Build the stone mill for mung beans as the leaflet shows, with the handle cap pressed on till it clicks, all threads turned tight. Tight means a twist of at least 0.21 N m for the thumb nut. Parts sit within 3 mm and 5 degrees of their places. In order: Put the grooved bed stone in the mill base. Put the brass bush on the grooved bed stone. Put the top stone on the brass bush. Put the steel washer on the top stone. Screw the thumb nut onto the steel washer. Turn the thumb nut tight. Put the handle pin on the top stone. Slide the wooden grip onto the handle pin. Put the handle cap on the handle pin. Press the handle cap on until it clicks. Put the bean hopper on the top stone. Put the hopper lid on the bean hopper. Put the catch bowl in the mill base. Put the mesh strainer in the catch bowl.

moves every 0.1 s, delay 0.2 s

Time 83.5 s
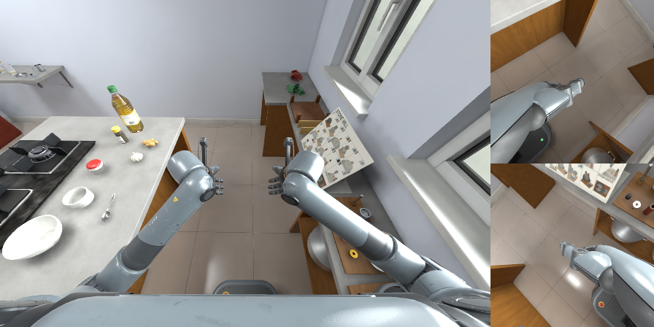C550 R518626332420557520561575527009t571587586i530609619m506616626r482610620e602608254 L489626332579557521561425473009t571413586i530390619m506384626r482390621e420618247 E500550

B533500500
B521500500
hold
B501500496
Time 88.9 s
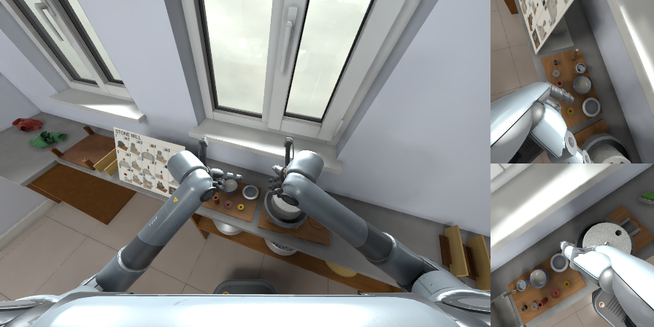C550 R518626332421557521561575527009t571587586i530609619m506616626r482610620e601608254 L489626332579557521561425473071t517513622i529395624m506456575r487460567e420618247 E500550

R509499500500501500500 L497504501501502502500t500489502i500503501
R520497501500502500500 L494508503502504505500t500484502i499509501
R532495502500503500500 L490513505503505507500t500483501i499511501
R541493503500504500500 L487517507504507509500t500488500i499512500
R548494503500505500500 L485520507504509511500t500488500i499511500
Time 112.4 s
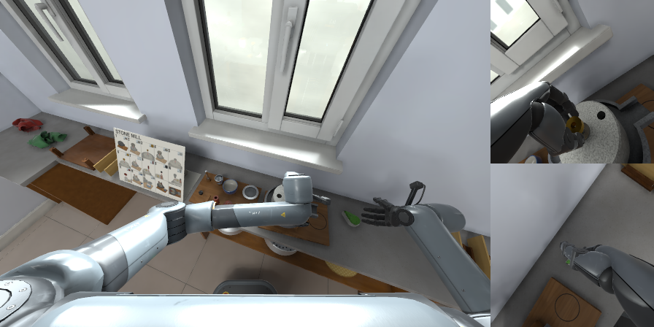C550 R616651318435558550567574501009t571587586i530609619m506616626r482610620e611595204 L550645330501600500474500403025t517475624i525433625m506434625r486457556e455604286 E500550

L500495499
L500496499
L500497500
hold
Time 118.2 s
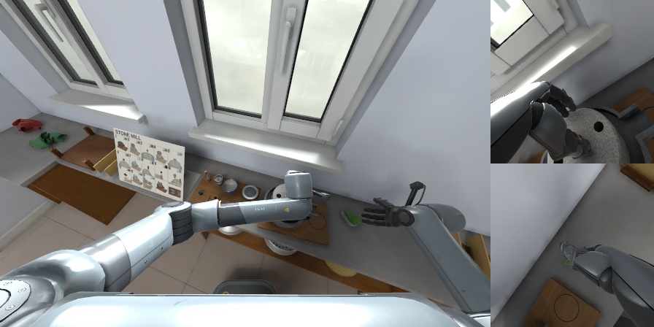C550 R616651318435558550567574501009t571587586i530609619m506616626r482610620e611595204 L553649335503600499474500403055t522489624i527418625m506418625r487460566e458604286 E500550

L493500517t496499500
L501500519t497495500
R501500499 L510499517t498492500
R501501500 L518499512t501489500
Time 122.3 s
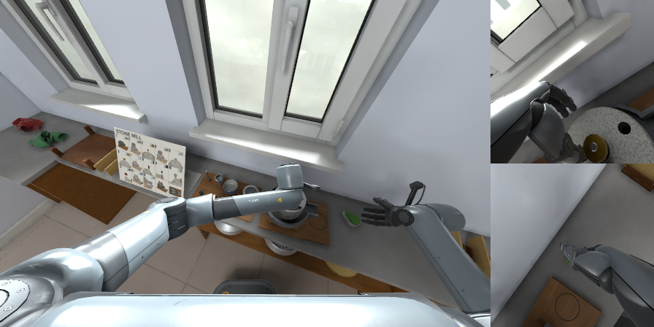C550 R617651318436558550567574501009t571587586i530609619m506616626r482610620e612595204 L549649343503600498473499404058t513492623i527418625m506418625r487460566e456602288 E500550

R501500498 L517500484t507499500e511499498
R500499498 L508500479t505504500e502502497
L497500480t502507500
R498499500 L488501485t500507500
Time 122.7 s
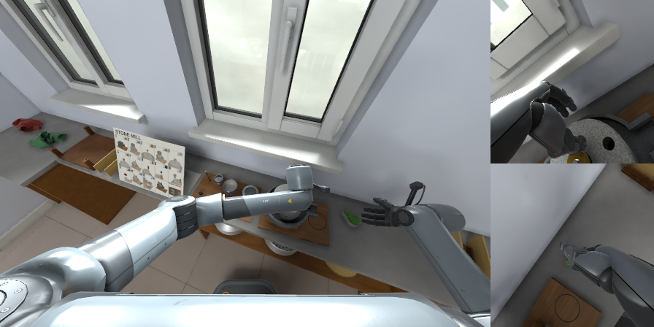C550 R616651317435558550567574501009t571587586i530609619m506616626r482610620e610595204 L556649340503600499473499404047t519481624i527418625m506418625r487460566e461601288 E500550

L482501492t498507500
L481501502t496507500
R499500501 L481500511t494505500
L487500518t493500500
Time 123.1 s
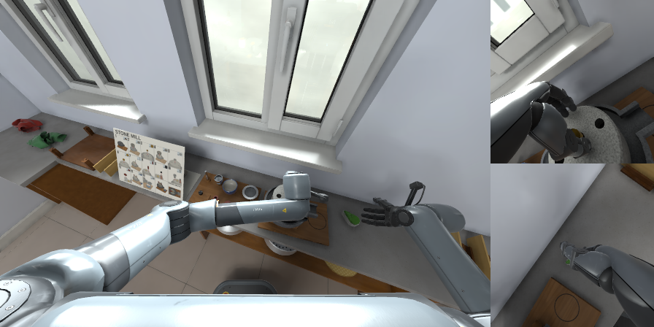C550 R616651318435558550567574501009t571587586i530609619m506616626r482610620e610595204 L552649335503600499474500404055t523489624i527418625m506418625r487460566e456603287 E500550

L496500521t494495500
L506500519t496491500
R502500500 L515500514t500489500
L521499505t503489500
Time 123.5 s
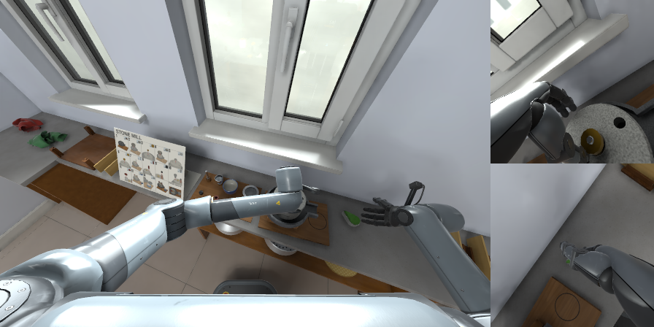C550 R616651318436558550567574501009t571587586i530609619m506616626r482610620e611595204 L548650341503600498474499404063t513497623i527418625m506418625r487460566e454603288 E500550

L522499495t507489501
L519499484t510495501
L513500478t510501501e505502497
R501500498 L501501478t508508501
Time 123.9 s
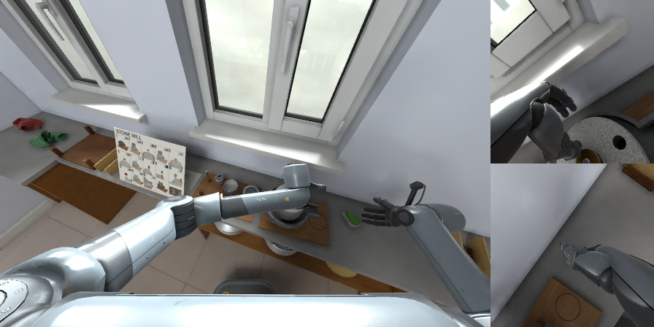C550 R617651317436558550567574501009t571587586i530609619m506616626r482610620e611595204 L555649342503600499473499404046t510480622i527418625m506418625r487460566e461601288 E500550

L489501483t504512501
R498499500 L481501492t501511501
L479500501t498510501
R498500502 L481500511t495506500
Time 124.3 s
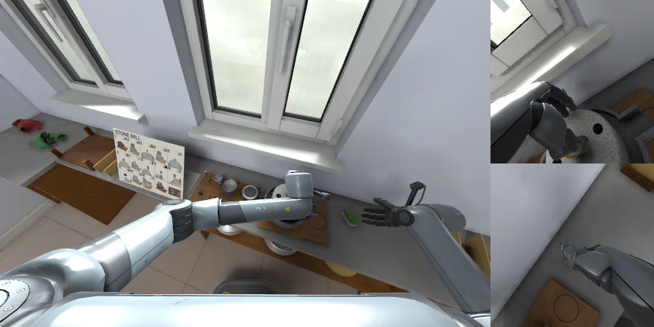C550 R616651318435558550567574501009t571587586i530609619m506616626r482610620e610595204 L553650335503600499473500404051t523485623i527418625m506418625r487460566e458603287 E500550

L487500518
L498500520t494496500
L507500520t496492500
R501500500 L516499514t499489500
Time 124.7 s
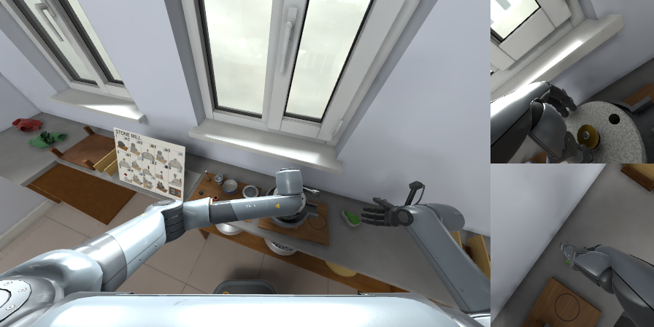C550 R616651318435558550567574501009t571587586i530609619m506616626r482610620e611595205 L547650339503600499474499404065t518499623i527418625m506418625r487460566e453603287 E500550

L522499506t503487501
L523498495t507487501
R502501499 L521498486t512486501
L516497480t515484502e506501498
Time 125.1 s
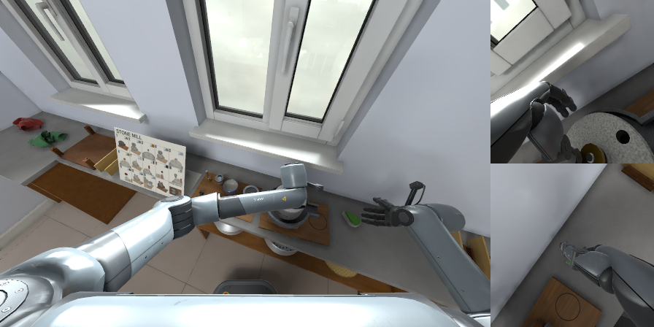C550 R617651318436558550567574501009t571587586i530609619m506616626r482610620e611595204 L552650343502600498473499404063t504497622i527418625m506418625r487460566e459601288 E500550

R503501498 L511498477t520487502
R504501498 L505498479t523491502
L499499482t525497502
L495499491t526501502
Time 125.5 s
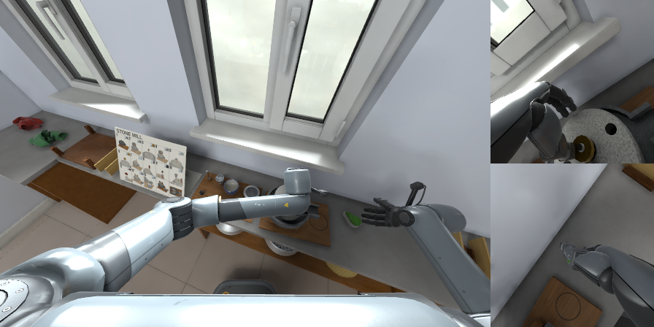C550 R617651317436558550567574501009t571587586i530609619m506616626r482610620e612595203 L553650337501600499472499404048t500482621i527418625m506418625r487460566e460601287 E500550

L494500499t522506502
L495500504t521506501
R501501501 L495499506t515503500
L498500504t511501500
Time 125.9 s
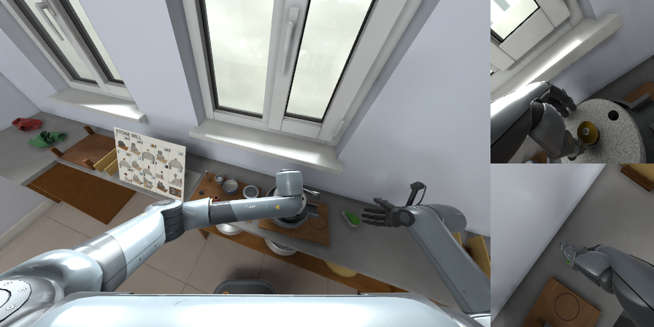C550 R617651317436558550567574501009t571587586i530609619m506616626r482610620e612595204 L547650337502600499473499404050t518484624i527418625m506418625r487460566e453603287 E500550

Lt506500500
R500501501 L503499500t505499500
R500501501 L503499500
Lt497500500i500503500m500503500
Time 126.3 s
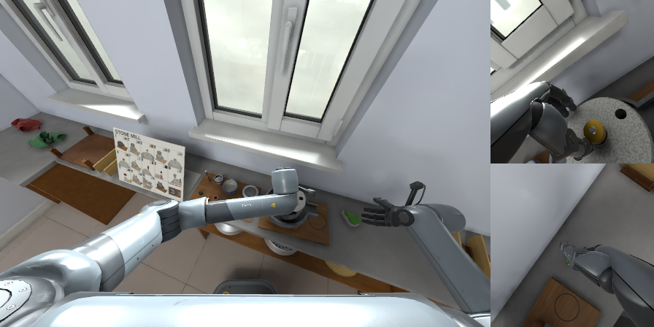C550 R617651317436558550567574501009t571587586i530609619m506616626r482610620e611595204 L545650339503600499473499404055t525489624i527418625m506418625r487460566e451604287 E500550

L504500498t493500500i500505500m500505500
L505500496t493500500i500501500m500501500
L505499494500499500500t496495500i500501500m500500499
L505499493t498489499i500503500m500503499r500500498
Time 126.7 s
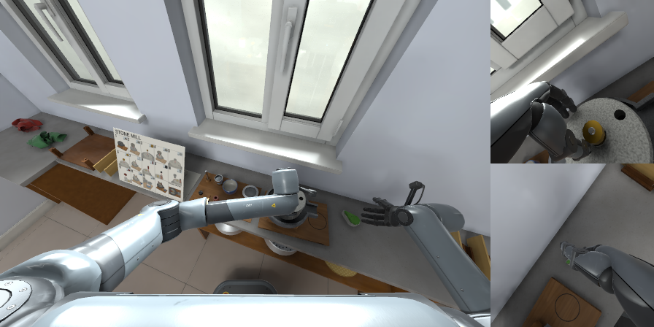C550 R616651318435558550567574501009t571587586i530609619m506616626r482610620e611595204 L545650338503600498473499404052t520490624i526421625m506421625r487460566e450604287 E500550

L505499491t500485499i500506500m500506499r500500497
L506499490r500500497
R501500499 L508499490t502501500i500499500m500499501r500500502
L509499491t503505500
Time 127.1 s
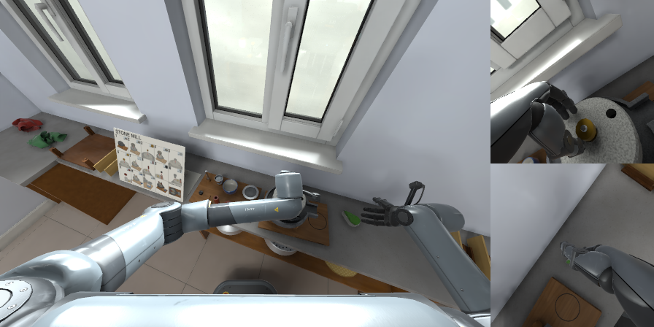C550 R616651318435558550567574501009t571587586i530609619m506616626r482610620e611595204 L547650335503600499474499403040t515481623i526425625m506425624r487460564e452604286 E500550

L508499492t504505500i500498500
L505500494
L502500496t500500501
L500500498t499499500
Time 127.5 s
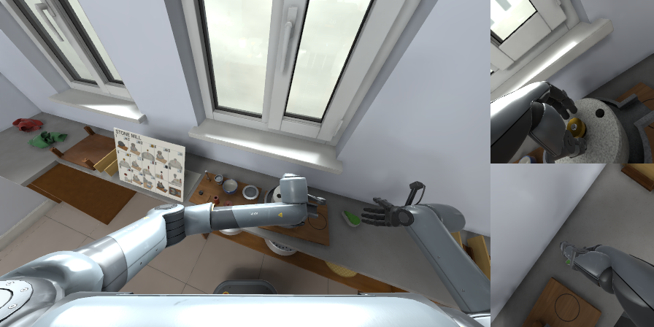C550 R616651318435558550567574501009t571587586i530609619m506616626r482610620e610595204 L550649331503600499474499403045t517484623i526423625m506423625r487460566e453605285 E500550

L500500499e499498503
hold
hold
hold
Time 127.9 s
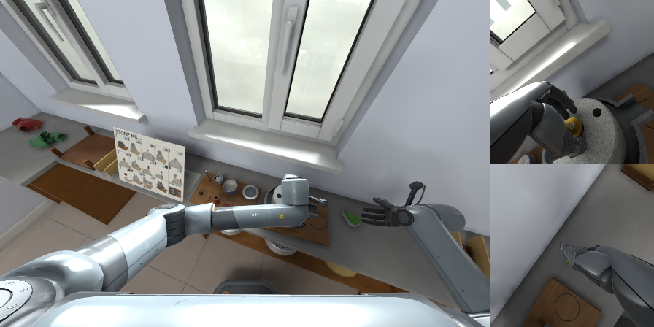C550 R616651318435558550567574501009t571587586i530609619m506616626r482610620e611595204 L550649330503600499474499403044t517484623i526423625m506423625r487460567e454605285 E500550

Lt500497500i500503500m500503500
Lt500495500i500505500m500505500
Lm500505500
Lt500496500i500505500m500506500
Lt500497500i500505500m500506500
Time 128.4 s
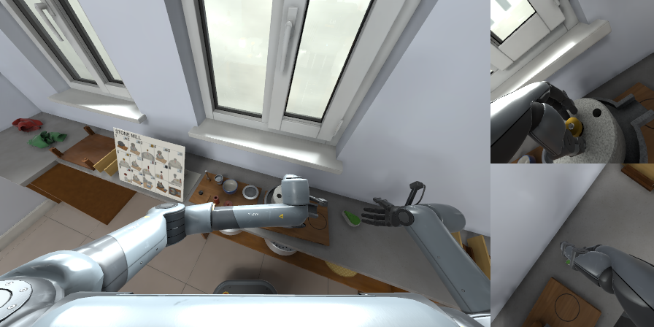C550 R616651318435558550567574501009t571587586i530609619m506616626r482610620e611595204 L550649330503600499474499403039t517481623i526426625m506425625r487460567e454605285 E500550

Lt500497500i500505500m500506500
Lt500496500i500505500m500506500
Lt500496500i500505500m500501499
Lt500501500i500505500m500500499
